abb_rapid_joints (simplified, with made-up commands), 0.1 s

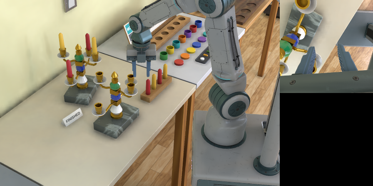R joints -24 9 -56 123 9 53 45, 385 -176 246, 0 0 -100, -99 -13 0, 41. Torso joints 591. Base. Camera 233 1152 1153, 9 -79 -60, -99 -11 -1
MoveAbsJ [-24.0,8.8,-56.3,123.1,9.0,52.5,45.2], v10, fine, tool0;
g_MoveTo 41.1;
Set_torso [591.3];
Set_base [0.0,0.0,0.0];

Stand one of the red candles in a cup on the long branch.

MoveAbsJ [-15.0,11.9,-56.9,122.3,12.3,51.9,33.8], v400, fine, tool0;
